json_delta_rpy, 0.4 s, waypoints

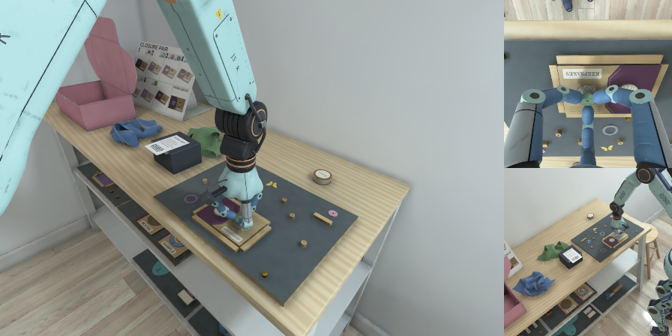R 428 -58 39, 0 0 -100, 76 65 0, 18, tips 0 -18 132, 15 8 132, -14 8 132. Base. Camera 3 -250 483, 78 31 -54, 39 -92 3

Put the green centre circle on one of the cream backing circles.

{"arm": {"position": {"x": -0.2, "y": -0.2, "z": -12.9}, "grip": 0.02, "thumb": {"thumb_x": 0.0, "thumb_y": 7.5, "thumb_z": -4.5}, "index": {"index_x": -11.5, "index_y": -6.0, "index_z": -8.0}, "middle": {"middle_x": 10.5, "middle_y": -6.5, "middle_z": -7.5}}, "base": {"forward": -0.2, "left": 0.0, "turn_left": 0.0}}
